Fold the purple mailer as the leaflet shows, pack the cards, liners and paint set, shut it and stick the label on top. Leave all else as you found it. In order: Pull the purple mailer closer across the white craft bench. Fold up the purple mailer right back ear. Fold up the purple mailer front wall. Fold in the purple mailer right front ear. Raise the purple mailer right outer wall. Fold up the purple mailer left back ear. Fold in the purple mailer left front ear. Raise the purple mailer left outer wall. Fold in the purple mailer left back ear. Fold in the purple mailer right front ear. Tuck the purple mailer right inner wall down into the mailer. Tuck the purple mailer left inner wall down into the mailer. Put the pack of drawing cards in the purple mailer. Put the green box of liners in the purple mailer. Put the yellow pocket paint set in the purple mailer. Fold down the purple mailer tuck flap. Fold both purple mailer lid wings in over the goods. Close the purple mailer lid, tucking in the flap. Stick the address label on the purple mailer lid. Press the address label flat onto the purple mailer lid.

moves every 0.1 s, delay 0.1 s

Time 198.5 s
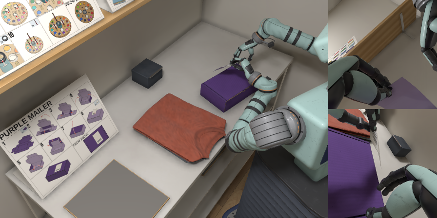C547 R598754569500599486400500503034t513516604i518563605m504562605e684722541 L583741546441544567529590467000t512464603i518458605m504455605e573760448

L520508498500502500500e502495508
L509506499t507471482i497520488e500497504
hold
Lt508469481i497522487m504513493
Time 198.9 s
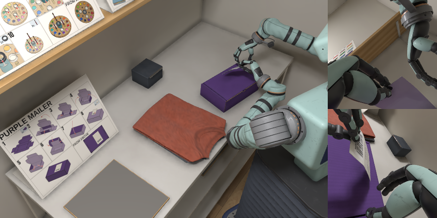C547 R598755569500599486400500503034t513516604i518563605m504562605e684722541 L591744545442544569528590466000t511464603i518458605m501455604e574758451

hold
Lt508468480i497523486m504513492
hold
L499501499502499498500
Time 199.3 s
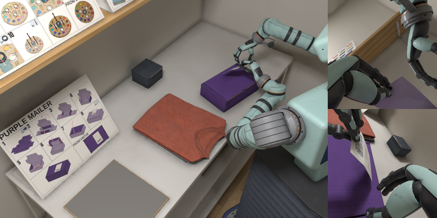C547 R598755569500599486400500503034t513516604i518563605m504562605e684722541 L591744545442544569528590466000t511464603i518458605m501456604e574758451

L497506498504499496500e501500500
L497511498503499496500e497499501
L498515499e496498503
R493499495 L501517498e496498503
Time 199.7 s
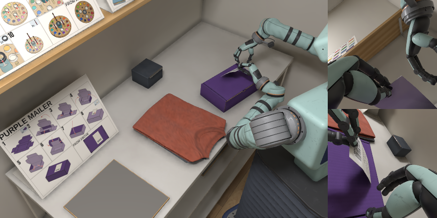C547 R598755569500599486400500503034t513516604i518563605m504562605e684722541 L591748545443544570533590470000t511464603i518458605m501456604e574758451

R481500488 L504517494e497499501
R473500484 L505517491e498500500
R471500482 L505517491e500501499
R478500485 L504517493e502501499
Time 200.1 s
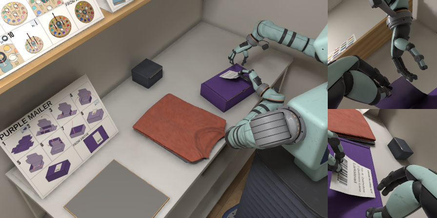C547 R591755565500599486400500503034t513516604i518563605m504562605e679722541 L592755543443544570533590470000t511464603i518458605m501456604e573758451

R490499493 L504515495e501499501
R498498498 L503510496e500498502
L502504498
Lm503514492
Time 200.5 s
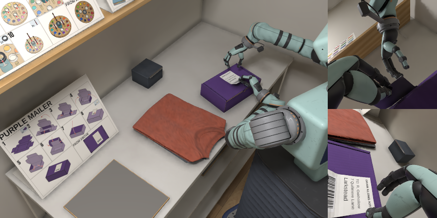C547 R585756562500599486400500503034t513516604i518563605m504562605e674722540 L594762541443544570533590470000t511464603i518458605m501456604e573758451

hold
hold
R494506491
R489514485 L500498499501500500500
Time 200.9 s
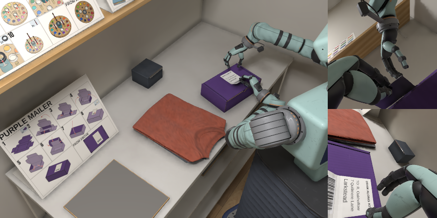C547 R585756561500599486400500503034t513516604i518563605m504562605e675722540 L594762541443544570533590470000t512463603i518458605m504456605e573758451

R490516487
R494516492 L499499499
R497515495
R499513498 Lt505475487i498518490m500510494
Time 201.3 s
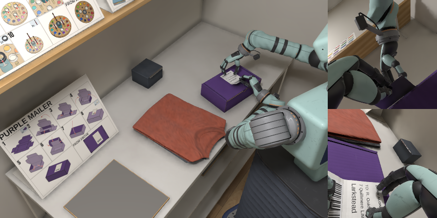C547 R581764557500599486400500503034t513516604i518563605m504562605e672726538 L594762541443544570533590470000t512463603i518458605m504456605e573758451

R500507499 L500498499t502491496i499506497m500504498
Lt500501500i500499500m500499500
Lt500501500m500498500
Rm499502502 Lt500501500i500498500m500498500
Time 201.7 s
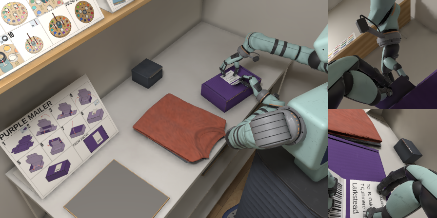C547 R581765557499599486400499503033t513516604i518563605m504561604e672728537 L594762541443544570533590470000t512465604i518456605m505455605e573758451

Lt500501500i500498500m500497500
R502505499m499503503 Lt501505500i500493500m500494500
Rt500501500 Lt501508500i500492500m499494500
Lt501509500
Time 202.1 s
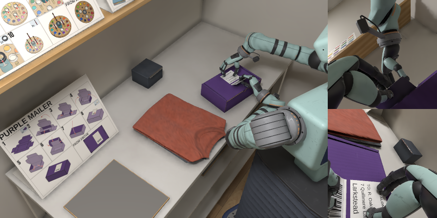C547 R581765556499599487400499503033t512516604i518563605m503561604e672728537 L594762541443544570533590471004t512469604i518453605m505451605e573758451

Rm500504503 Lt502508500
L500499499499500499500t502506500
L501498498497500498500m499499500
Rm500505503 L503496496495500496500
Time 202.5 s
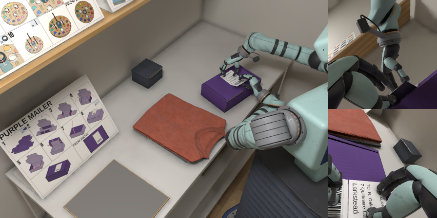C547 R581765557498599487400499503033t512517604i518563605m503561604e672728537 L594762541444545569534589469018t512478604i518448605m504448605e573758451

L506495493494500496500t502499500
Rm499506504 L508495490494500496500t502497500
Rm499508504 L511495488495500496500t501496500e501502498
Rt499500500m499510504 L512496486496500497500t500496500e500500501
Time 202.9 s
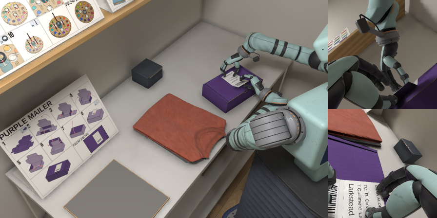C547 R581765556499599487400499503032t513516604i518563605m504558604e672728537 L596762539447554565539584462019t514479605i518447605m503447605e574759449

Rm499511504 L512496485497500498500t500496500e501500500
Rm499511504 L510497487497500498500t499498500e501500500
Rm499512503 L506498492e501500501
Rm499513503
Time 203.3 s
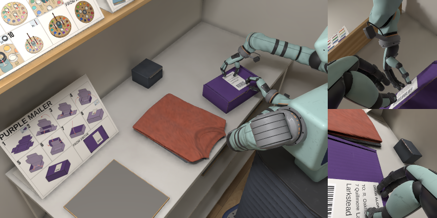C547 R581765556498599487400499503032t513516604i518563605m504559605e672728537 L601761533449558563541581458015t514475605i518447605m503447605e574759449

hold
Rm499514504
hold
Rm499514504
Rm498515504
L498500500
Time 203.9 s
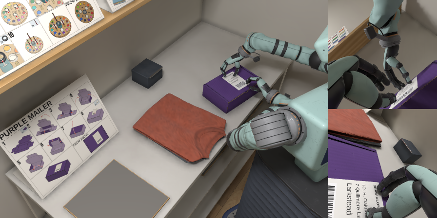C547 R581765556498599487400499503033t513516604i518563605m504560605e672728537 L601761532449559563541581458015t513475605i518447605m503447605e574759449

Rm499516503
L499499500
Rm499517503
hold
L502501496499501500500
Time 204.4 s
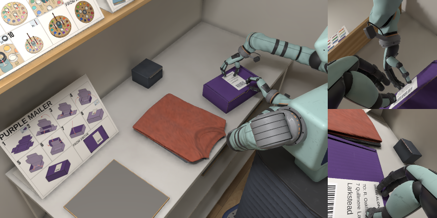C547 R581765557498599487400499503033t513516604i518563605m503561605e672728537 L601761533449559563541581458015t513475605i518447605m503447605e574759449

Rm499517504 L508504489498502500500
L512509486497502500500t500497499i500501500e502502497
Rm499518504 L511515487497501500500t500493498i500503499m500502499e501500500
L506520493497501501500t500498499i500501500m501500500e501500500
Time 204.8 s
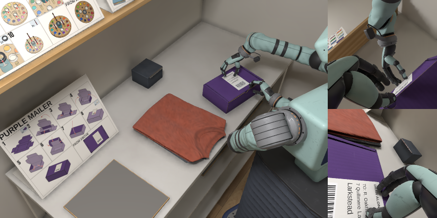C547 R581765557498599487400499503033t513516604i518563605m503561605e672728537 L605764528450560562540580455013t513474604i518448605m503447605e575760448

L500524499t500496499i500502499m500501500e501501498
R501506496 L496523503t500494498i499504499m500502500e501500499
R506506490m499518503 L494516505500500499500t500492498
R511506485m500517503 L495509505t499505501i500497501m500499500
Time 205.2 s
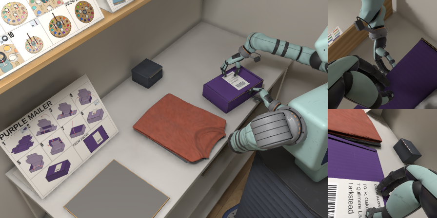C547 R582765556498599487400499504035t513516604i518563605m502564605e673728537 L605774528450561561539579453005t513468602i517451604m503449605e575760448

R513506482 Lm500498501
R513507480m502507503 L499499499
R513507481m503498502
R514507482m503491502 Lt500501501m500497501
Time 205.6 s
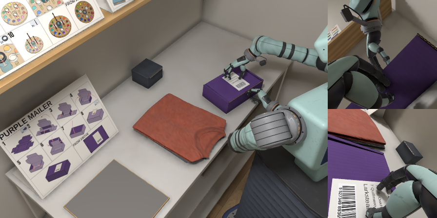C547 R587765549497599488400497504044t512516604i518563605m500583607e680730537 L605776529450561561539579453012t512473604i518448605m503449605e575760448

R514507482m504485502
R514501484m504481501
R511493487m503477500 Lm500496501
R512482494499500498500t501508499i500495499m500507498 L502497495
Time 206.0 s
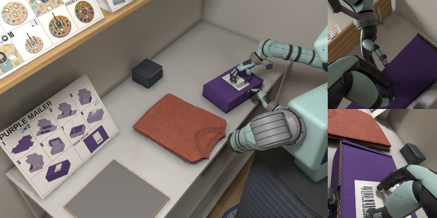C547 R593764543498599487400498504040t512516604i518563605m504573609e687731536 L605776529450561561539579453013t512474605i518448605m503449605e575760448

R517471502501500500500t500499500i500501500m499500497 L508493487m500497501e500501499
R525470508502501502500t500495500i500505500m499499497 L506487481497501498500t500503500i500498500m500498500e493500498
R533475513503502504500 L495479479493503496500m500499500e481501493
R537480516504502504500t500493500i500507500m500498499 L485475479491504494500t500505500i500496500m500497500e474501490
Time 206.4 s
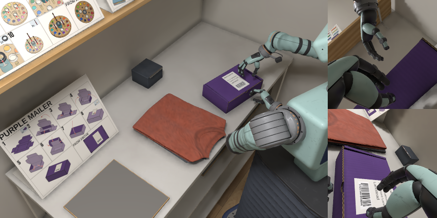C547 R602754546495599489400496505039t512515604i518564605m504569606e696726538 L606772524453565560540576449016t512475605i518447605m503445606e574760447

R538482517504502504500i500504500 L480474481490504493500m500498500
R538482517504502505500t500495500i500505500m500504500 L478474483489504493500t500504500i500495500m500496500
R538482517504502505500t500496500m500503500e536492487 L478474484489504493500
R536483516504502504500t500495500i500504500m500504500e531492487 L478474484490504493500t500504500i500495500m500496500
